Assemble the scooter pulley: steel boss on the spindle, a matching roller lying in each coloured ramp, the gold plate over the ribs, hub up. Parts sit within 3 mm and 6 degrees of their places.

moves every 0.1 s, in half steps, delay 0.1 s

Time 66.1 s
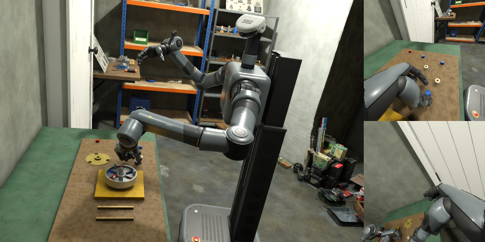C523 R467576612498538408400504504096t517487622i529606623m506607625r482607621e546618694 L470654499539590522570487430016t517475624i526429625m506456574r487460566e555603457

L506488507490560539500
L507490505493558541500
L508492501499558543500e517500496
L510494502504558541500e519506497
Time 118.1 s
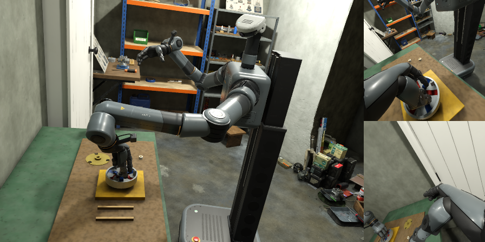C523 R467576612498538408400504504096t517487622i529606624m506607625r482607621e546618694 L467643460527596491499491400009t516471624i525435625m506456575r487460567e534593463

L480452526503500508500i500497500
L474462535504500511500
L476476531503500508500
L482488521502500505500
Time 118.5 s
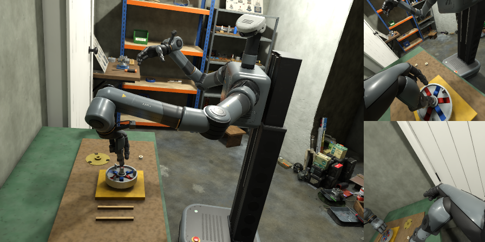C523 R467576612498538408400504504096t517487622i529606624m506607625r482607621e546618694 L462634466521598493499493400016t517476624i526430625m506456575r487460567e534591463

L491496511
L496498505
L499498502
hold
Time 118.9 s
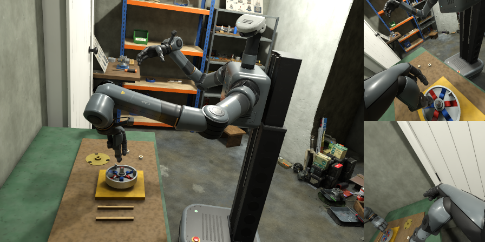C523 R467576612498538408400504504096t517487622i529606623m506607625r482607621e546618694 L460633469519598494499494400016t517476624i526430625m506456575r487460567e533591464

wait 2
Lt500502500i500499501
Lt500509501i501490502
Lt499522501i502477502
Lt500529499i503473499
Lt500527497i502476496
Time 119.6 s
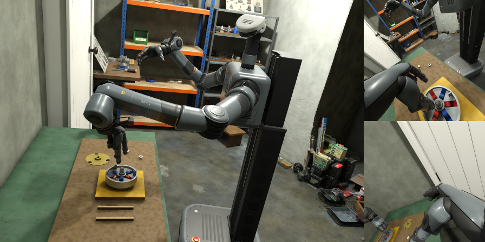C523 R467576612498538408400504504096t517487622i529606624m506607625r482607621e546618694 L460633468519598494499494400040t517491625i527413628m506456575r487460567e533591464

hold
hold
hold
hold
L490508513501498503500t500496501i499510501
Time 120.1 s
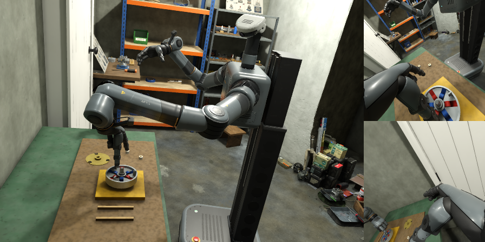C523 R467576612498538408400504504096t517487622i529606624m506607625r482607621e546618694 L460633468519598494499494400070t517512622i529395624m506456575r487460567e533591464

L476518531503498508500t500490502i498516501
L459532550504498511500t500490501i499515497
L445542566503498512500t500489499i499513490
L438546571503498512500t500489494i499512485
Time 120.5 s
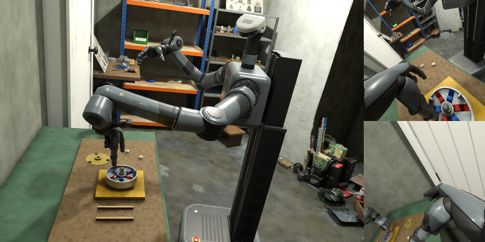C523 R468576612498538408400504504096t517487622i529606624m506607625r482607621e546618694 L455637475515599496501495400054t517504624i527411624m506456575r487460567e531594465

L438546571503498512500t500488488i499511489
L440548572503496512500t500488486i500503495e466522533
L443548571503496512500t500490490i500503499
L454540556503498512500t500501501i500503499
